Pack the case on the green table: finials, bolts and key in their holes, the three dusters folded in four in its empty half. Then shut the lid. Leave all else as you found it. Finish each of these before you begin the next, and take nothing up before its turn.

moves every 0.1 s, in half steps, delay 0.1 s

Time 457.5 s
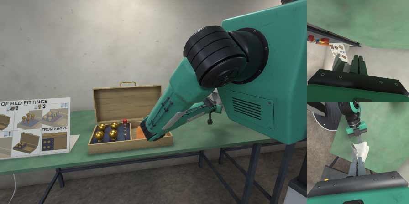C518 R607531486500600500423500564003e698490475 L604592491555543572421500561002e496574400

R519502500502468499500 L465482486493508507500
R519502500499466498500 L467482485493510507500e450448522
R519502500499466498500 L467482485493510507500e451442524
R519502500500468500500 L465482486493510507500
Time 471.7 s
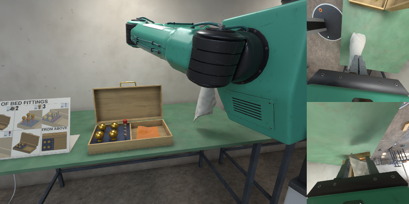C518 R615588477423562487517500401046e732513443 L571531469509600502483500599001e484479425

R497496499 L498498497500510500500
R496496500 L499498498500516500500
R496494500 L499498498500520500500
R497496502 L500498496500524500500
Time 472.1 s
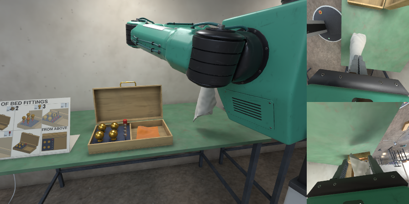C518 R615588478423562487517500401060e732513444 L571531470509600501491500600001e484480425

R498496504501500502500 L500498496500528500500
R497494502 L500498496500528500500
R497494502 L499498498500528500500e504502502
R495494503498500501500e495500508 L498496497500528500500
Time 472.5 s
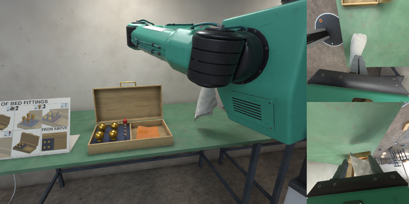C518 R614587479422561487517501401060e731514444 L571531469509600499510500599001e485481425

R495494503e491496513 L498496497500528500500
R497494502e494498509 L498498497502528499500
R498496504 L499500498502528499500
R498496504 L500498496500528500500
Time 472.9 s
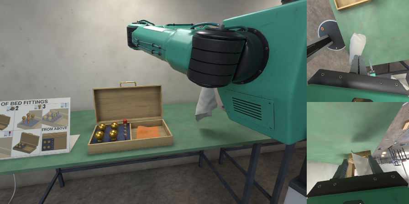C518 R614586480422561486517500401060e731513445 L570530470509600498530500595001e485482426

R495494503 L500498496500528500500
R495494503501500502500 L499498498501528502500
R495496503 L499498498501528502500
R497496502 L500498496500530500500
